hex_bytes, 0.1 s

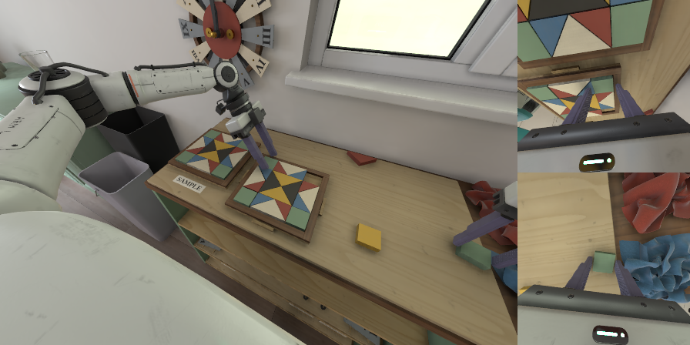R 481 388 138, 0 100 0, 72 0 -69, 55. L 32 370 416, 46 86 -22, 44 -1 90, 58. Base. Head 27 46. Camera 424, 0 72 69, 100 0 0

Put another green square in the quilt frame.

800800800800800800B10800800800800800800820800800800800800
